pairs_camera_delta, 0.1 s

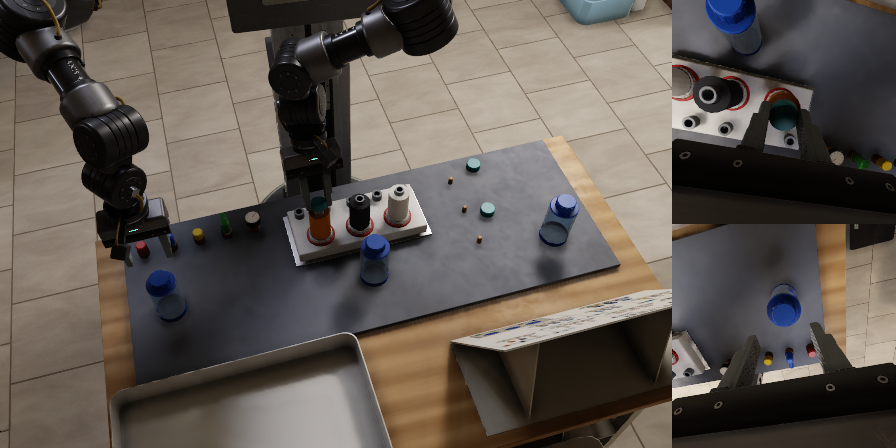R -335 54 1201, 2 59 81, -96 23 -14, 59. L -36 -45 1333, 12 83 55, -96 23 -14, 31. Base. Camera 1200, -3 -59 -81

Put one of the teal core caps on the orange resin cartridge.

R: position x=+0 y=+0 z=+0 | L: position x=+1 y=+4 z=-2 grip=-31
